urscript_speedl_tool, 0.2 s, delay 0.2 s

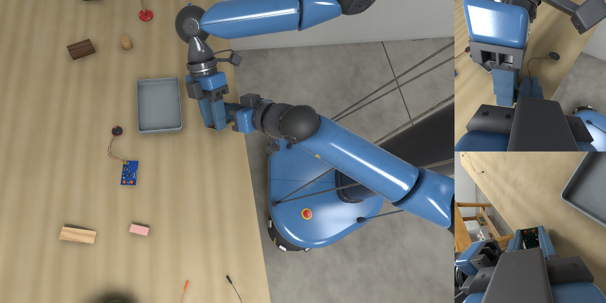R 11 617 282, 23 71 -67, -62 64 46, 34. L 35 617 319, -62 64 46, 76 33 56, 5. Camera 650, 6 95 32, 100 -7 0

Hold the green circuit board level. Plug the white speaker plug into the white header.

speedl(in_tool([0.000, 0.000, 0.000, 0.00, 0.00, 0.00]), a=5) # right
rq_move(190) # right
speedl(in_tool([-0.015, 0.002, 0.000, 0.00, 0.00, 0.00]), a=5) # left
rq_move(255) # left
